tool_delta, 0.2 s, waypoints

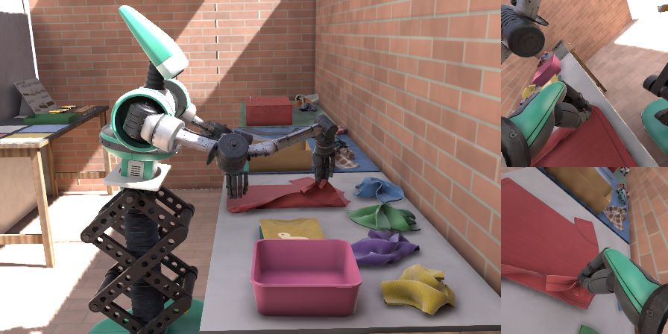R 229 504 1664, -1 100 -8, 8 8 99, 0, tips 13 44 124, 21 50 126, 2 51 125, -12 47 122, -28 49 109. L -74 550 1634, -4 98 -20, 13 20 97, 0, tips 14 -43 124, 22 -52 126, 4 -49 125, -12 -51 122, -28 -53 109. Base. Camera 600, -1 27 96, 100 2 0

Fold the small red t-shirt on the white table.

R502523508502500500500t507535479i498478489m503489494l500501500 L500500500t500497499i499503499m500500499r500500500l500500500 B500500500
